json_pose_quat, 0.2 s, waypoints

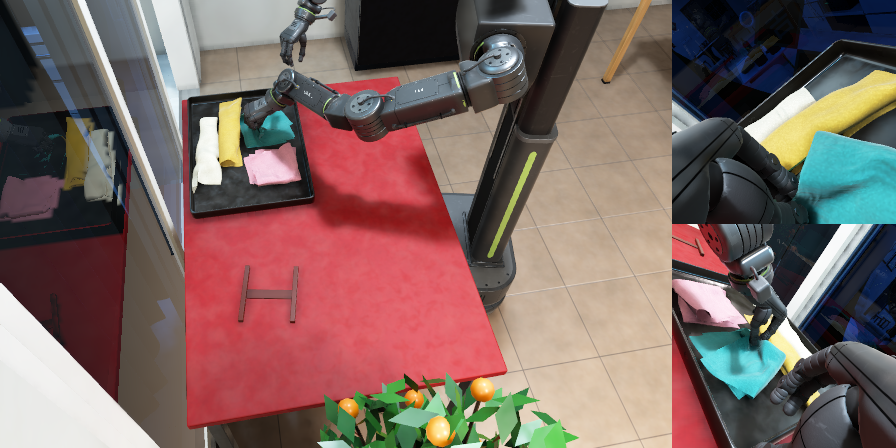R 571 -192 117, 1 27 -96, 67 72 21, 30, tips 12 18 104, 20 61 105, 5 61 105, -9 34 56, -18 33 50. L 677 11 38, 15 -6 -99, -97 -19 -14, 0, tips 12 -29 105, 19 -41 105, 7 -41 106, -8 -36 47, -18 -35 42. Base. Camera 398 1180 1161, 2 -59 -81, -100 -4 1
{"right": {"position": [0.571, -0.192, 0.117], "rotation": [0.045, -0.355, -0.925, -0.128], "gripper": 0.030, "thumb": [0.012, 0.018, 0.104], "index": [0.020, 0.061, 0.105], "middle": [0.005, 0.061, 0.105], "ring": [-0.009, 0.034, 0.056], "little": [-0.018, 0.033, 0.050]}, "left": {"position": [0.677, 0.011, 0.038], "rotation": [0.025, -0.769, 0.634, -0.076], "gripper": 0.000, "thumb": [0.012, -0.029, 0.105], "index": [0.019, -0.041, 0.105], "middle": [0.007, -0.041, 0.106], "ring": [-0.008, -0.036, 0.047], "little": [-0.018, -0.035, 0.042]}, "base": [0.000, 0.000, 0.000]}

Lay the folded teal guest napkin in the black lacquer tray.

{"right": {"position": [0.571, -0.193, 0.117], "rotation": [0.043, -0.357, -0.924, -0.129], "gripper": 0.029, "thumb": [0.013, 0.018, 0.104], "little": [-0.017, 0.033, 0.050]}, "left": {"position": [0.684, 0.016, 0.038], "rotation": [0.016, -0.733, 0.676, -0.082], "thumb": [0.014, -0.046, 0.100], "index": [0.018, -0.034, 0.102], "middle": [0.005, -0.034, 0.102], "ring": [-0.009, -0.036, 0.047], "little": [-0.018, -0.034, 0.043]}}
